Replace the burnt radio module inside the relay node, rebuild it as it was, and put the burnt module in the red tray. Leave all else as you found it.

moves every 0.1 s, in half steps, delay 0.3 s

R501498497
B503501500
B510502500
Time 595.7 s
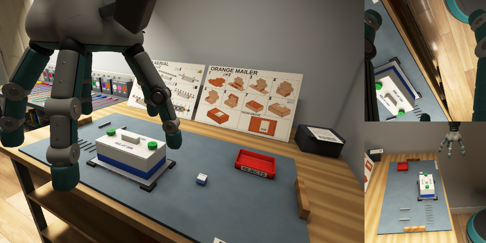C522 R478523301500600500403500524158t500410647i585472647m553573647r447573647l415472647e444401225

B520504500
B530506500
B538508500
B543509499
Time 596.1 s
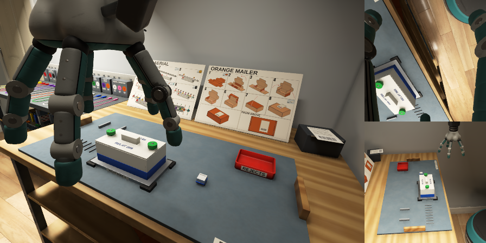C522 R478523303500600500403500524158t500410647i585472647m553573647r447573647l415472647e444401227

B546509499
B546509500
B544509500
B539508500
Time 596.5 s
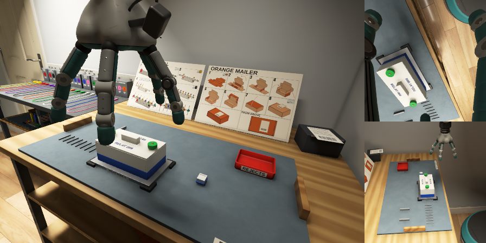C522 R479523321500600500403500524158t500410647i585472647m553573647r447573647l415472647e445401243

B533506500
B525505500
B515503499
hold
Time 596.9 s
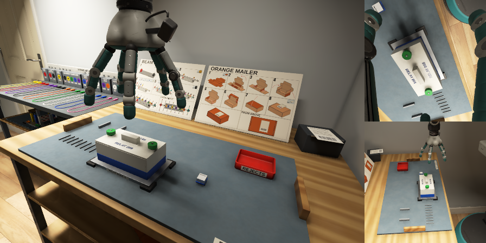C522 R480524340500600500403500524158t500410647i585472647m553573647r447573647l415472647e446401262

hold
hold
hold
hold
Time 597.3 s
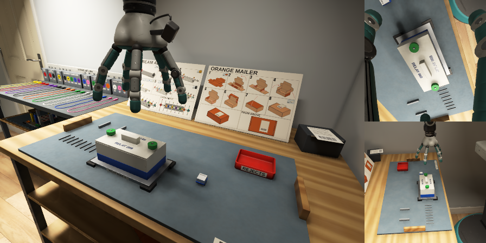C522 R480523345500600500403500524158t500410647i585472647m553573647r447573647l415472647e446401270

hold
hold
hold
Rt500502500i498501500m499498500r501498500l502501500
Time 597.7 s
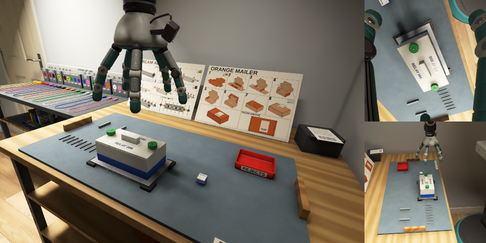C522 R480523345500600500403500524158t500410647i585472647m553573647r447573647l415472647e446401270

R499498498500504500500t500505500i495502500m497496500r503496500l505502500
R497502499500508500500t500508500i492503500m495493500r505493500l508503500
R496508500500514500500t500510500i491503500m494492500r506492500l509503500
R492512501500520500500t500510500i490503500m494492500r506492500l510503500
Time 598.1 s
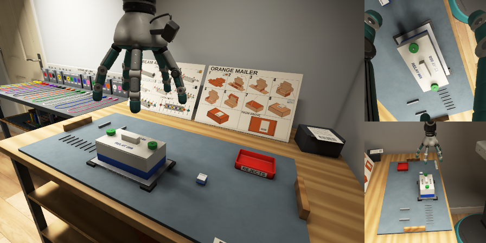C522 R480523345500600500403500525158t500412647i584473647m552571647r448571647l416473647e446401270

R490514502500524500500t500507500i490503500m494492500r506492500l510503500
R490516502500524500500t500505500i490503500m494492500r506492500l510503500
R490518502502526499500t500505500i490503500m494491500r506491500l510503500
R489518500502526499500t500506500i490503500m494491500r506491500l510503500
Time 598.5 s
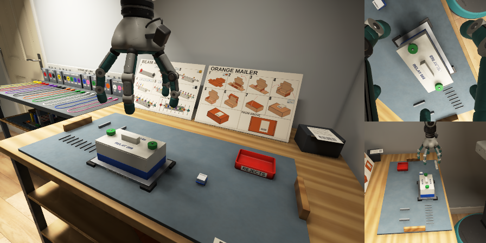C522 R479526346500600499407500537136t500424647i572477647m545561647r455561647l428477647e446401271

R489518500501526502500t500507500i490503500m494491500r506491500l510503500
R490520502501526502500t500508500i489503500m493491500r507491500l511503500
R490520502500526500500t500509500i489504500m493491500r507491500l511504500
R489520500500526500500t500509500i496502500m497496500r503496500l504502500
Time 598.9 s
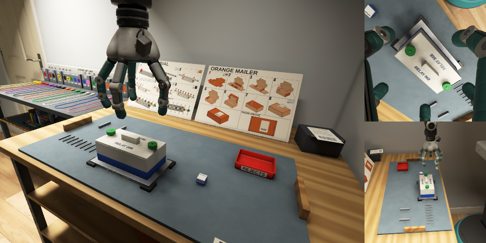C522 R476530347500600500416500554114t500431647i560480647m537551647r463551647l440480647e446402273

R489518500500526500500t500509500i496502500m497496500r503496500l504502500
R490516502500526500500t500508500
R490514502500526500500
R490512502500526500500t500501499i498500499m499498499r502498499l502500499
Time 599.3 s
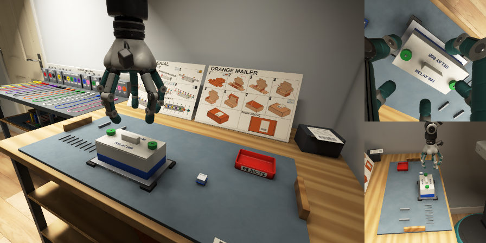C522 R474535347500600500429500570093t500442647i550484647m531543647r469543647l450484647e447404276

R492512501502522499500t500505499i491503498m495493498r505493498l509503498
R494510500502516499500t500502500i499500500m500500499r500500499l501500500
R496508500500510500500m501502500r499502500
R499510498501506502500i504499501l496499501
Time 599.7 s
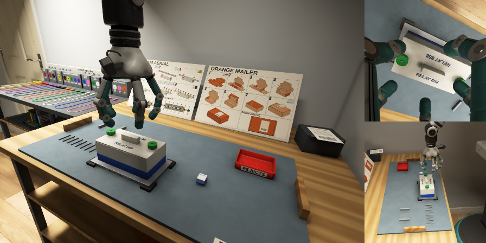C522 R471538348500600500444500583084t500448647i547485646m529540647r471540646l453485646e447405279

R501512497i502499500m501502501l498499500
R501512497
R501508497
hold
